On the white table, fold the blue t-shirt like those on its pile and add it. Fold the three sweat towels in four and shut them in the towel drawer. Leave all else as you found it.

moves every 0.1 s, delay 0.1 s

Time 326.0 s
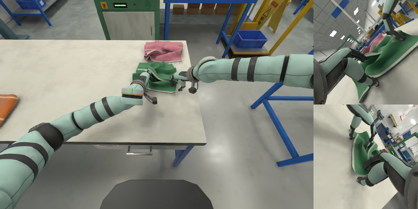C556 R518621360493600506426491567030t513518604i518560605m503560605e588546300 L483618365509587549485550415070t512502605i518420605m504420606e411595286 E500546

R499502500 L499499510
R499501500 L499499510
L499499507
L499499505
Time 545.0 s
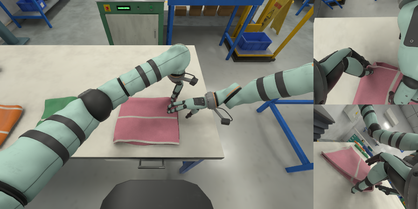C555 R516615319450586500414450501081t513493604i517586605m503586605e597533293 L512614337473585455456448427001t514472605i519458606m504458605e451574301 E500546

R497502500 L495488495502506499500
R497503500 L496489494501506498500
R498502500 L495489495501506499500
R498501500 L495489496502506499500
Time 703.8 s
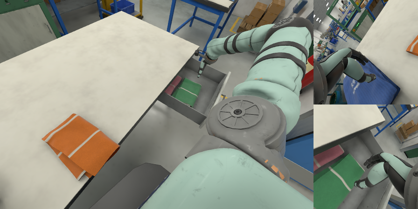C555 R574628398487595471538532587054t513506605i518572605m503573605e583534332 L391577257500600500568500426040t513487604i518435605m503434605e378558175 E457549

R476467473497491501500
R475470473497491501500
R474474473497491501500
R473478473497491501500
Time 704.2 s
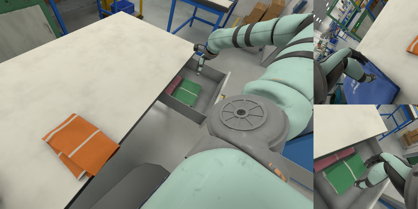C555 R563614387491594467526535590054t513506605i518573605m503573605e590525323 L391577257500600500568500426040t513487604i518435605m503434605e378558175 E457549

R470481473499490501500
R468482474500489501500
R465483474500488501500
R463484475500488500500
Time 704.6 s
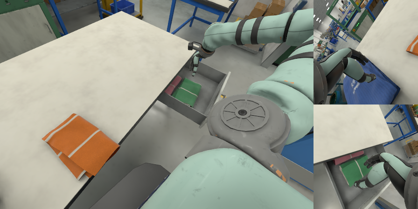C555 R550606375495593465512536593054t513506605i518573605m503573605e592521318 L391577257500600500568500426040t513487604i518435605m503434605e378558175 E457549

R460485476500488500500
R458486477501488501500
R457487478501488501500
R457489478500488501500
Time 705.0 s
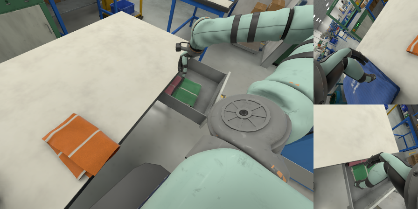C555 R533599365502594466494534594054t513506605i518573605m503573605e591521319 L391577257500600500568500426040t513487604i518435605m503434605e378558175 E457549

R457490478500488501500
R456491478501489500500
R456493477501489500500
R457494477501488501500e473508524
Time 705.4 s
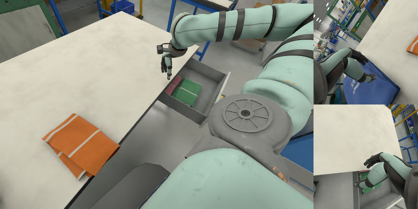C555 R514596356508595469477532592054t513506605i518573605m503573605e585525328 L391577257500600500568500426040t513487604i518435605m503434605e378558175 E457549

R459496477501488501500e470506523
R459497477501489501500e467508523
R460499476501490501500
R460500476501491500500
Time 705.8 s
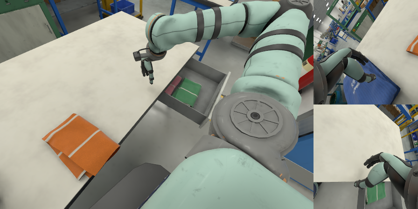C555 R495594346513595472461531587054t513506605i518573605m503573605e572529338 L391577257500600500568500426040t513487604i518435605m503434605e378558175 E457549

R459500476501491500500
R459501476501491501500
R459502476501491501500
R460503476502490501500
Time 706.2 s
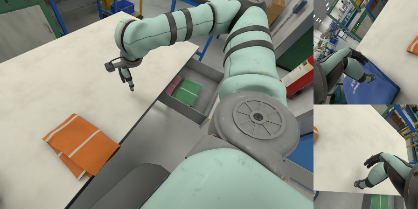C555 R476595336517596476449529581054t513506605i518573605m503573605e553533346 L391577257500600500568500426040t513487604i518435605m503434605e378558175 E457549

R460503476502490501500
R460503476501491501500
R461504476501491501500
R461505477501491501500
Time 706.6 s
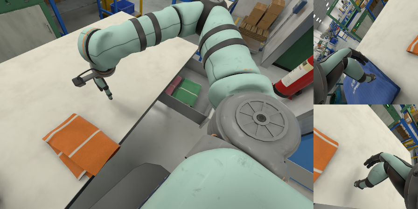C555 R456597324520596481436527572054t513506605i518573605m503573605e526537348 L392577257500600500568500426040t513487604i518435605m503434605e378558175 E457549

R461505478501491501500
R462506477501490501500
R463509477502491501500
R464512479502491501500
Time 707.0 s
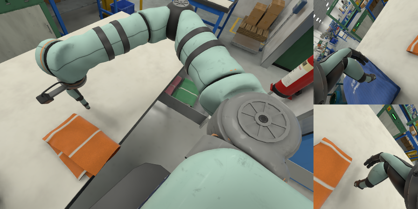C555 R440600315523596486428527563054t513506605i518573605m503573605e512540345 L392577257500600500568500426040t513487604i518435605m503434605e378558175 E457549

R468515481502492501500
R472516483502493501500
R479513487501494501500
R486509492501496501500
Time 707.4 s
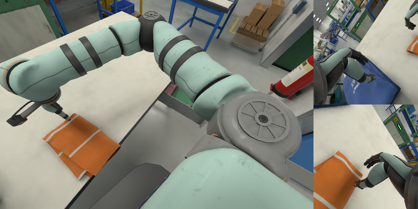C555 R425607306525597492420525555054t513506605i518573605m503573605e496546337 L392577257500600500568500426040t513487604i518435605m503434605e378558175 E457549

R494505496
hold
hold
hold
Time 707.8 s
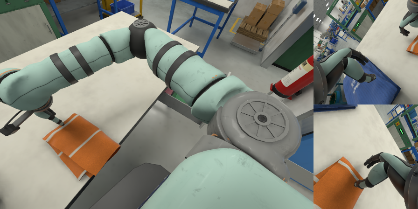C555 R421610304525597493418524552054t513506605i518573605m503573605e492549335 L392577257500600500568500426040t513487604i518435605m503434605e378558175 E457549

hold
hold
R502498501
hold
hold
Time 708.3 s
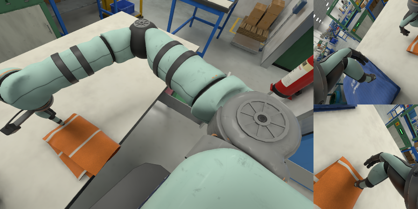C555 R421610304524597493418524552054t513506605i518573605m503573605e493549335 L392577257500600500568500426040t513487604i518435605m503434605e378558175 E457549

hold
R503501499500500501500t500498500i500501500m500501500
R504503498
R504505497501500501500
R504507496501500501500i500501500
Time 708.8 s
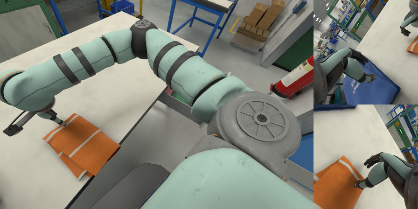C555 R422611304524597493418524552056t513505605i518573605m503573605e493550335 L392577257500600500568500426040t513487604i518435605m503434605e378558175 E457549

R504509497500500501500
R504511498500500501500
R504512498
R504512499
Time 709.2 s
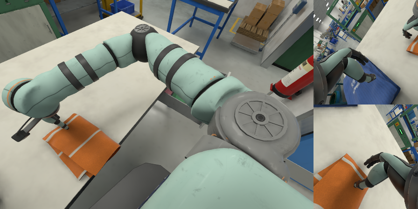C555 R423615303522597494418522552057t513505605i518574605m503574605e493552335 L392577257500600500568500426040t513487604i518435605m503434605e378558175 E457549

R503511499
R502510499
R501507499
R501505500
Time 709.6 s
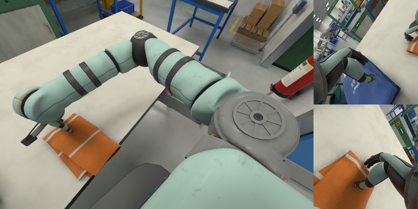C555 R424621302522597494418522552057t513505605i518574605m503574605e494556335 L392577257500600500568500426040t513487604i518435605m503434605e378558175 E457549

hold
hold
R503500499500500499500t500502500i500497500m500497500
R504500499499500498500t500504500i500495500m500495500
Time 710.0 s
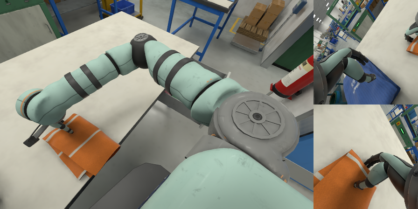C555 R424622302522597494418522552057t513504605i518574605m503574605e493557335 L392577257500600500568500426040t513487604i518435605m503434605e378558175 E457549

R504500499498500498500
R504500499498500497500t500504500i500495500m500495500
R504500498498500497500t500504500i500495500m500495500
R504500498498500497500t500504500i500495500m500495500
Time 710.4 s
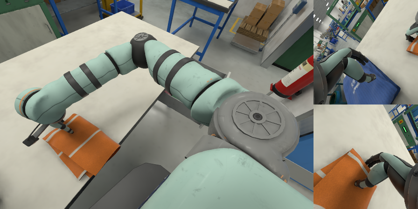C555 R425622302525596492418526552048t513509605i518569605m503568605e493557335 L392577257500600500568500426040t513487604i518435605m503434605e378558175 E457549

R504500498498500496500t500504500i500495500m500495500
R504500498497500495500t500504500i500495500m500495500
R504500498497500495500t500504500i500495500m500495500
R504500499497500495500t500504500i500496500m500495500
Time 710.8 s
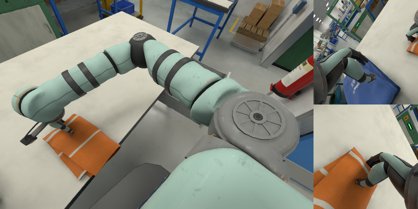C555 R426622301531594489420532551037t513513605i517563605m503562605e493557334 L392577257500600500568500426040t513487604i518435605m503434605e378558175 E457549

R504500499496500494500t500505500i500496500m500495500
R504500498495500493500t500505500i500496501m500495500
R504500498494500492500t500505500m500495500
R504499498495500491500t500506500i500496501m500495500
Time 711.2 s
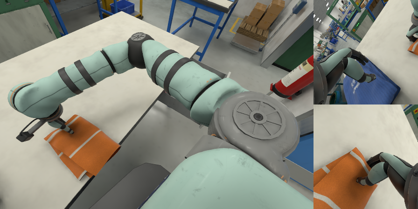C555 R427623300539590483424543548027t513517605i517557605m503556605e492556333 L392577257500600500568500426040t513487604i518435605m503434605e378558175 E457549

R504499498497500494500t500506500i500495500m500495500
R504498499t500506500i500494500m500495500
R504497499t500506500i500494500m500495500
R503496499t500507500i500494500m500494500
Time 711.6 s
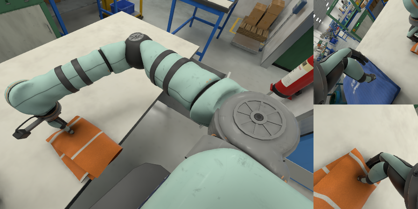C555 R428622299546587479427550547017t513523605i517552606m503551606e490556332 L392577257500600500568500426040t513487604i518435605m503434605e378558175 E457549

R502496499t500507499i500493499m500494499
R502497499t500508499i500493499m500494499
Rt500509499i500493499m500494499
R502497500t500504499i500494499m500494500
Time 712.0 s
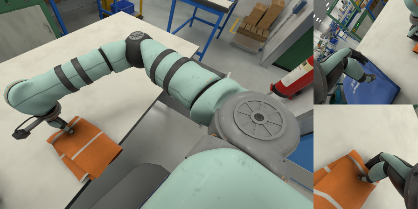C555 R429622299546587480427550547009t513525606i517547606m503546606e491555332 L392577257500600500568500426040t513487604i518435605m503434605e378558175 E457549

Ri500494499m500494500
R501497500i500498499m501493499
Rt501516497i500494498m501497498
Rt502523493i499489495m501495496
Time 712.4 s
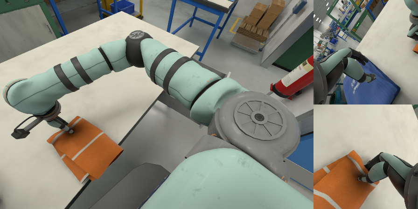C555 R429621299546587480427550547008t513522606i518544606m503542607e491555333 L392577257500600500568500426040t513487604i518435605m503434605e378558175 E457549

R502498500t502530490i499487494m501493495
hold
Rm500492496
Ri502488495
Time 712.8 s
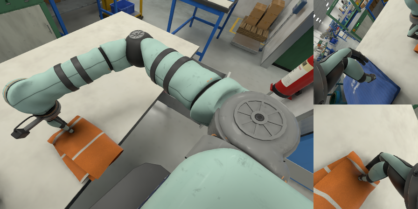C555 R429621299546587479427550547005t511524606i514541605m505542606e491555333 L392577257500600500568500426040t513487604i518435605m503434605e378558175 E457549

hold
hold
hold
R501496500
R500492501
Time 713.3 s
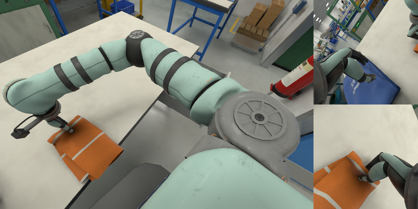C555 R429621299546587479427550547005t511524606i514541605m503542606e491555333 L392577257500600500568500426040t513487604i518435605m503434605e378558175 E457549

R499489502499500500500
R499486502
R500483502
R500482502500500501500
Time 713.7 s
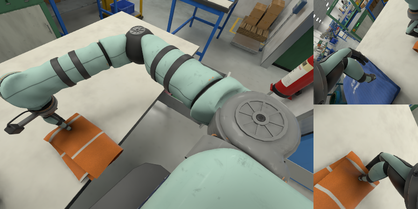C555 R428616300546586479427550546005t511524606i514541605m503542606e491552333 L392577257500600500568500426040t513487604i518435605m503434605e378558175 E457549

R500482501
R501482501500501501500
R503482501500501501500
R503482500500500502500
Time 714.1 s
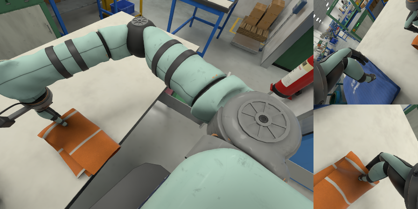C555 R428608300544587478427549547005t511524606i514541605m503542606e491547334 L392577257500600500568500426040t513487604i518435605m503434605e378558175 E457549

R504481499500500502500
R504481499500501502500
R504483498
R505485498501500501500
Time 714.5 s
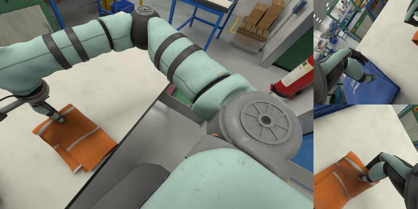C555 R429601300541588478425547547005t511525606i514541605m503542606e493542335 L392577257500600500568500426040t513487604i518435605m503434605e378558175 E457549

R505488498
R504491499500500501500
hold
hold
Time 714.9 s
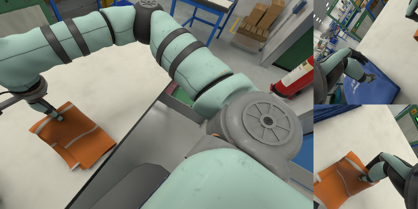C555 R430597300540589479425545548005t511525606i514542605m503542606e495539336 L392577257500600500568500426040t513487604i518435605m503434605e378558175 E457549

R501498500
hold
hold
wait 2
R503494499
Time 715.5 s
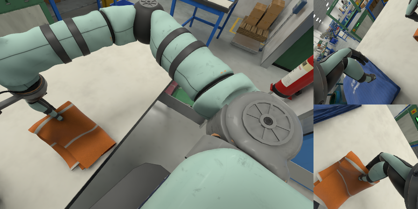C555 R430597300540589479425545548005t511525606i514542605m503542606e495539336 L392577257500600500568500426040t513487604i518435605m503434605e378558175 E457549

R504489499500501501500
R505483498501501502500
R507479498501501503500e507490503
R509477499501502503500e509490504
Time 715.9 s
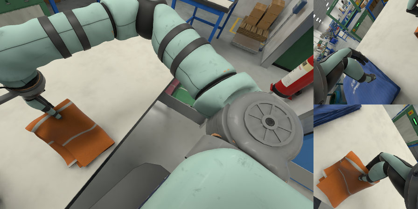C555 R431591299538590479424543549005t511525606i514542605m503542606e496535336 L392577257500600500568500426040t513487604i518435605m503434605e378558175 E457549

R510475498501502503500
R510476499500502503500
R511478500500502503500
R513480501501503502500
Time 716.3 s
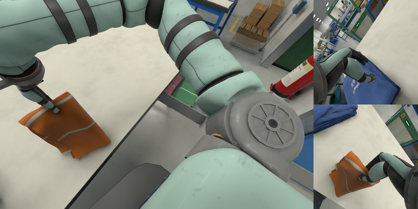C555 R436581299532592479424538552005t510525606i514542605m503542606e502528338 L392577257500600500568500426040t513487604i518435605m503434605e378558175 E457549

R514481502501504502500
R517481505501506501500
R519481507501506500500
R521483509500506500500
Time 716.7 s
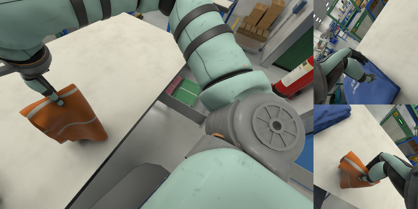C555 R441574300528593478427536558005t510525606i514542605m503543606e507522339 L392577257500600500568500426040t513487604i518435605m503434605e378558175 E457549

R522485512500506501500
R521488513501506501500t505528490
R521492513501506500500
R520496512500506500500
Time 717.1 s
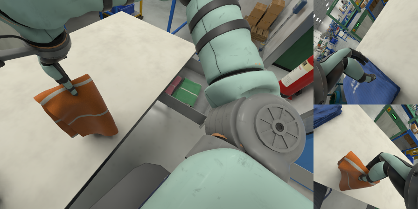C555 R450568305524594476432534565005t510525606i514542605m503543606e517517341 L392577257500600500568500426040t513487604i518435605m503434605e378558175 E457549

R519498512500506500500
R519499513500506499500
R520498514500506499500
R520498514500507500500
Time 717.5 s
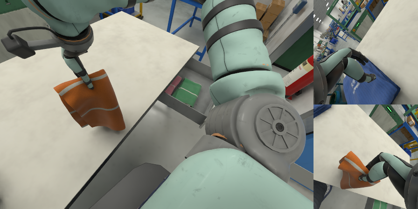C555 R458568311522594474438534571005t510525606i514542605m503543606e528516343 L392577257500600500568500426040t513487604i518435605m503434605e378558175 E457549

R520499515501507500500e521505503
R520499515501506499500
R520499515500506499500
R519498517500507500500
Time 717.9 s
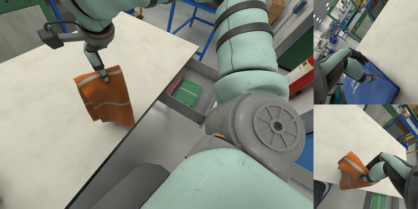C555 R467568318520594472446534577005t509525606i514542605m503543606e538517344 L391577257500600500568500426040t513487604i518435605m503434605e378558175 E457549

R519498517500507500500
R518499516500506500500
R516499514500505500500
R513498511500504499500
